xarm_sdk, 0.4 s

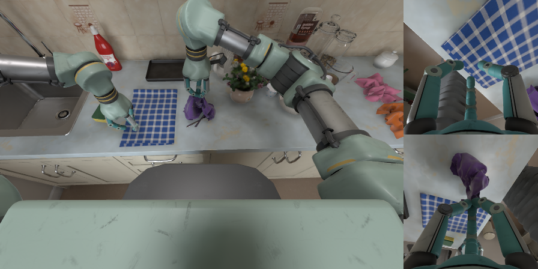R 510 15 1073, 0 0 -100, -98 18 0, 0, tips 0 -5 146, 8 5 147, -1 4 144. L 415 281 1000, 0 0 -100, 99 -10 0, 32, tips 0 24 147, 20 -12 146, -21 -12 146. Base. Head 0 60. Camera 94 2 1483, 50 0 -87, 0 -100 0
right.set_servo_cartesian([510.0, 15.4, 1072.6, -179.8, -0.1, -100.3])
right.set_gripper_position(0)
right.move_thumb(0.0, -5.4, 146.2)
right.move_index(8.3, 4.8, 147.0)
right.move_middle(-1.3, 4.0, 144.3)
left.set_servo_cartesian([415.2, 280.6, 1000.1, 180.0, 0.2, 84.1])
left.set_gripper_position(192)
left.move_thumb(0.0, 24.1, 146.5)
left.move_index(20.3, -12.1, 146.2)
left.move_middle(-21.2, -12.3, 146.4)
base.move(0.0, 0.0, 0.0)
head.move(-0.1, 59.9)

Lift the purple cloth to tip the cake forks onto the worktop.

right.set_servo_cartesian([509.8, 18.4, 1088.9, -179.8, -0.2, -100.3])
right.set_gripper_position(299)
right.move_thumb(0.0, 27.0, 120.6)
right.move_index(-31.2, -17.7, 106.6)
right.move_middle(31.3, -18.5, 107.5)
left.set_servo_cartesian([415.3, 280.7, 1000.1, 180.0, 0.2, 84.1])
left.set_gripper_position(197)
left.move_thumb(0.0, 24.9, 146.4)
left.move_index(20.6, -12.4, 146.3)
left.move_middle(-21.0, -12.1, 146.8)
base.move(-0.1, 0.0, 0.0)
